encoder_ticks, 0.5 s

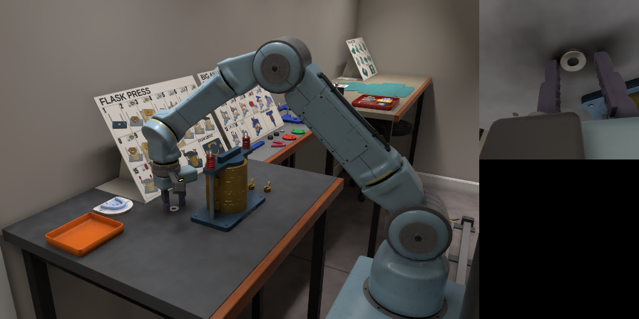R joints -11 39 -2 89 -15 61 11, 616 90 18, 0 0 -100, -34 -94 0, 34. Torso joints 423. Camera 4 786 483, 47 -81 -35, -86 -51 0
1927,2488,2022,3060,1881,2745,2178,34,423

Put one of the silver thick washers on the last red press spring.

1928,2490,2022,3066,1884,2735,2180,0,423
